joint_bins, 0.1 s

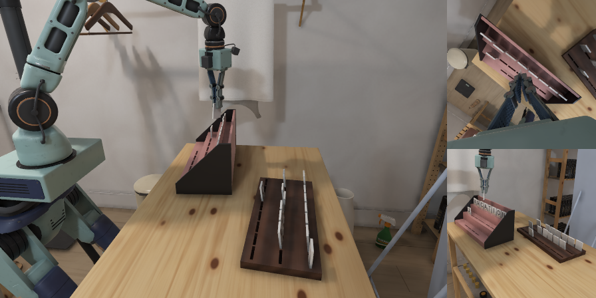R joints -44 27 -14 83 11 69 -30, 468 322 251, -1 8 -100, 84 -54 -5, 4. Torso joints 334. Base. Camera 647 -647 482, -15 91 -38, 99 15 -3

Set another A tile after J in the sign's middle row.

127 130 136 132 127 119 107 0 128 128 128 128
